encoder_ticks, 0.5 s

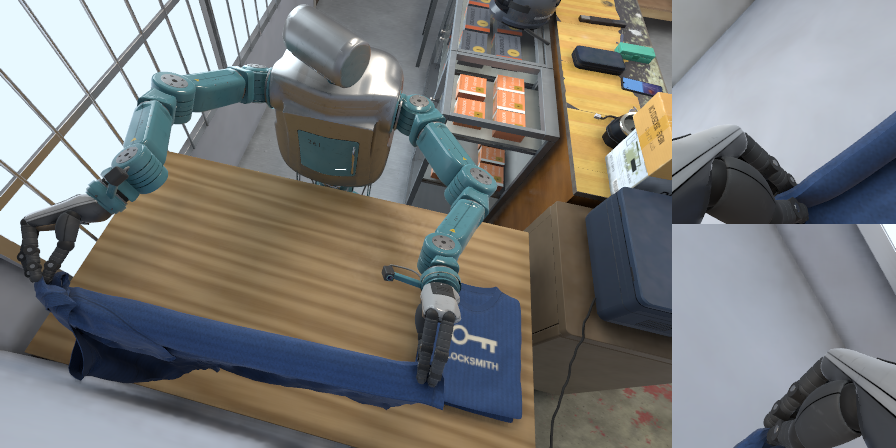R joints 131 22 -107 50 41 -53 144, 812 -290 527, 95 22 -22, 25 -96 16, 0, tips 11 39 125, 21 46 124, 1 51 125. L joints 109 36 -73 61 -17 -23 92, 808 302 528, 98 1 -22, -22 0 -98, 2, tips 17 -35 125, 22 -52 126, 7 -51 126. Torso joints 228. Base. Camera 897 173 1045, -48 -8 -87, -24 97 4
3541,2304,826,2617,2515,1446,3690,0,11,39,125,21,46,124,1,51,125,3289,2462,1215,2741,1851,1788,3095,2,17,-35,125,22,-52,126,7,-51,126,228,0,0,2048

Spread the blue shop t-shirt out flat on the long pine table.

3566,2380,837,2771,2569,1351,3655,0,20,81,102,17,22,110,5,40,118,3342,2550,1111,2896,2068,1702,2985,0,21,-76,102,18,-23,110,5,-37,118,228,0,0,2048
